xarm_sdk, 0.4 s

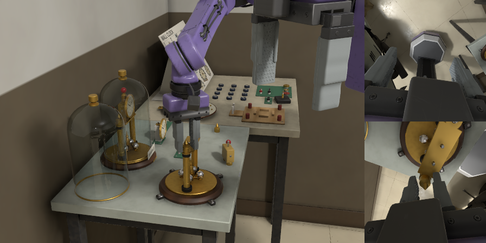R 451 -308 144, 0 0 -100, -100 9 0, 27. L 531 125 414, 0 0 -100, 0 -100 0, 94. Base. Camera 836 473 551, -40 -84 -37, -90 44 -2
right.set_servo_cartesian([450.6, -307.8, 144.2, 180.0, -0.2, -95.3])
right.set_gripper_position(247)
left.set_servo_cartesian([531.0, 125.3, 414.2, -180.0, 0.0, 0.0])
left.set_gripper_position(850)
base.move(0.0, 0.0, 0.0)

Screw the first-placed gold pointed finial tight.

right.set_servo_cartesian([450.9, -308.0, 143.9, 180.0, -0.2, -49.8])
left.set_servo_cartesian([531.1, 125.3, 414.1, -180.0, 0.0, 0.0])
base.move(0.1, 0.0, 0.0)
